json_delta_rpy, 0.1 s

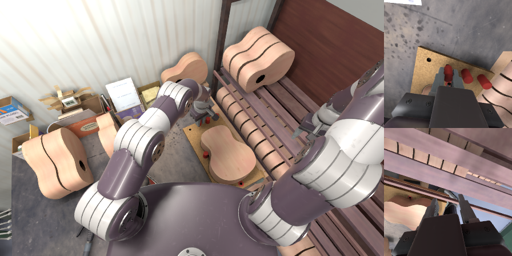R 354 -433 1020, 1 1 -100, -53 -85 -1, 50. L 529 -30 858, 0 1 -100, 61 -79 -1, 21. Base. Camera 12 -1 1657, 52 1 -86, 2 -100 0

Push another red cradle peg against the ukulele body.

{"left": {"position": {"x": -0.8, "y": -1.1, "z": 19.1}, "grip": 0.00}}
